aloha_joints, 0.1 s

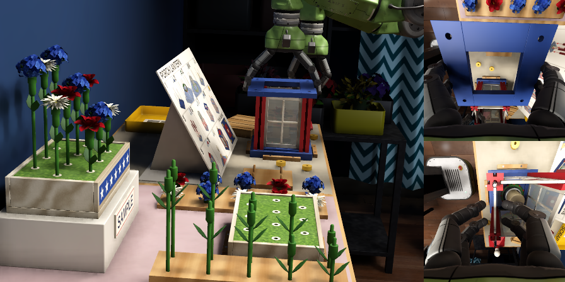R joints -26 0 62 47 126 140 151, 504 8 180, 0 1 -100, 100 1 0, 27, tips 19 -22 146, 18 21 146, -18 21 146, -18 -21 146. L joints 6 7 77 21 132 132 -55, 577 251 224, 0 0 -100, 100 -1 0, 126, tips 18 83 141, 18 -83 140, -18 -83 140, -18 83 140. Torso joints 834. Base. Camera 608 1901 537, 8 -96 -26, -100 -9 3
[0.108, 0.121, 1.351, 0.362, 2.299, 2.307, -0.958, 1.00, 0.018, 0.083, 0.141, 0.018, -0.083, 0.140, -0.018, -0.083, 0.140, -0.018, 0.083, 0.140, -0.449, 0.006, 1.085, 0.813, 2.205, 2.445, 2.643, 0.21, 0.019, -0.022, 0.146, 0.018, 0.021, 0.146, -0.018, 0.021, 0.146, -0.018, -0.021, 0.146, 0.834, 0.000, 0.000, 0.000]

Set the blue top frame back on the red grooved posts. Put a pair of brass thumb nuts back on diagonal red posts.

[0.108, 0.121, 1.351, 0.362, 2.298, 2.307, -0.958, 1.00, 0.018, 0.029, 0.148, 0.019, -0.010, 0.144, -0.018, -0.012, 0.145, -0.018, 0.020, 0.147, -0.437, -0.006, 1.223, 0.742, 2.115, 2.562, 2.493, 0.24, 0.019, -0.023, 0.146, 0.018, 0.023, 0.146, -0.018, 0.023, 0.146, -0.018, -0.023, 0.146, 0.834, 0.000, 0.000, 0.000]
